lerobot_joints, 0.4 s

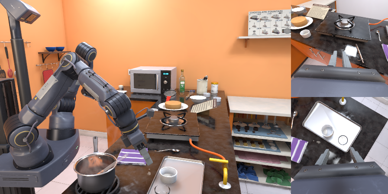R joints -39 53 -82 91 63 59 -75, 570 -281 1033, 39 13 -91, 36 -93 2, 67. L joints -32 35 -108 144 109 72 -146, 346 399 1023, 83 10 -54, 8 -99 -7, 16. Torso joints 547. Base. Camera 608 -990 1430, -5 97 -24, 100 4 -1
{"right_j1.pos": -39.4, "right_j2.pos": 52.8, "right_j3.pos": -82.2, "right_j4.pos": 90.9, "right_j5.pos": 62.9, "right_j6.pos": 59.2, "right_j7.pos": -75.4, "right_grip.pos": 61, "left_j1.pos": -32.5, "left_j2.pos": 35.2, "left_j3.pos": -107.9, "left_j4.pos": 143.5, "left_j5.pos": 108.8, "left_j6.pos": 71.7, "left_j7.pos": -146.5, "left_grip.pos": 15, "t1.pos": 547.1, "forward.pos": 0.0, "left.pos": 0.0, "turn_left.pos": 0.0}

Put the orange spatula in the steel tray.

{"right_j1.pos": -55.8, "right_j2.pos": 52.3, "right_j3.pos": -96.1, "right_j4.pos": 102.3, "right_j5.pos": 61.1, "right_j6.pos": 55.5, "right_j7.pos": -59.4, "right_grip.pos": 61, "left_j1.pos": -32.3, "left_j2.pos": 35.2, "left_j3.pos": -107.6, "left_j4.pos": 143.5, "left_j5.pos": 108.9, "left_j6.pos": 71.7, "left_j7.pos": -146.6, "left_grip.pos": 15, "t1.pos": 547.6, "forward.pos": 0.0, "left.pos": 0.1, "turn_left.pos": 0.0}
